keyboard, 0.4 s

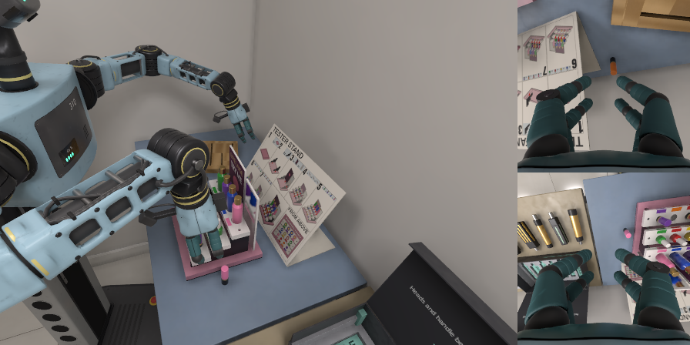R -68 456 348, 14 99 4, -28 0 96, 30, tips 18 -23 131, 19 23 131, -19 23 131, -19 -23 131. L -5 564 968, 42 91 6, -16 1 99, 33, tips 19 25 131, 19 -24 131, -19 -25 131, -19 25 131. Base. Camera 767, 4 61 79, 100 -7 0

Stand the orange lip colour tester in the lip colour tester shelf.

R> x1 L> d47 f49 w47 e3
